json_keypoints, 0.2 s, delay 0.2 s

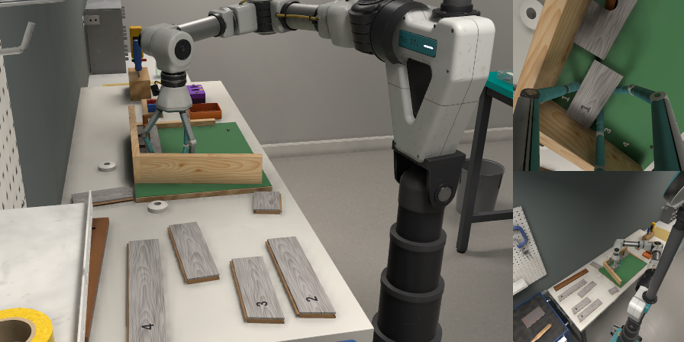R 443 -405 28, 2 -1 -100, -98 17 -2, 65, tips 0 -45 199, 29 21 199, -29 21 199. Base. Camera 783 961 614, -35 -85 -40, -93 37 1
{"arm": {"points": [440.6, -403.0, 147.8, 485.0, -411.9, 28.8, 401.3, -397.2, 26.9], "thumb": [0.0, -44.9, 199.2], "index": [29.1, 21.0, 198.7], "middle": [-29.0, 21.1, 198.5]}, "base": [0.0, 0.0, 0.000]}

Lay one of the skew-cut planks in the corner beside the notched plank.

{"arm": {"points": [440.8, -402.8, 145.9, 498.9, -414.0, 27.3, 388.1, -394.5, 24.5], "thumb": [0.0, -51.3, 199.5], "index": [47.0, 26.5, 199.8], "middle": [-47.0, 26.4, 199.3]}, "base": [0.1, 0.0, 0.000]}
